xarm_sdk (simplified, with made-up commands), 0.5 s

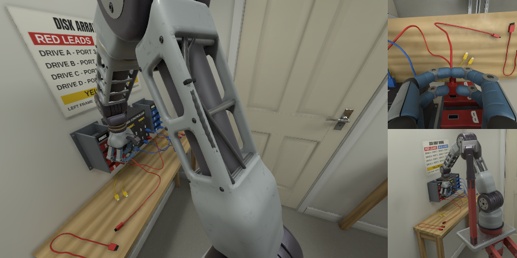R 802 64 1003, 7 3 -100, -49 87 -1, 0, tips 19 -8 131, 18 4 130, -18 14 130, -18 -14 130. Base. Camera 277 132 1414, 65 -56 -51, -65 -76 0
arm.set_servo_cartesian([802.1, 64.4, 1003.2, -179.6, 4.1, -150.7])
arm.set_gripper_position(0)
arm.move_thumb(18.6, -7.7, 130.8)
arm.move_index(18.4, 3.6, 129.9)
arm.move_middle(-18.4, 13.7, 129.9)
arm.move_ring(-18.4, -14.0, 130.4)
base.move(0.0, 0.0, 0.0)

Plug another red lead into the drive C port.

arm.set_servo_cartesian([810.2, 69.2, 1003.8, -179.6, 4.1, -150.7])
arm.move_thumb(18.2, 9.6, 116.8)
arm.move_index(18.4, -21.2, 109.0)
arm.move_middle(-18.4, -12.0, 111.6)
arm.move_ring(-18.4, 12.9, 111.2)
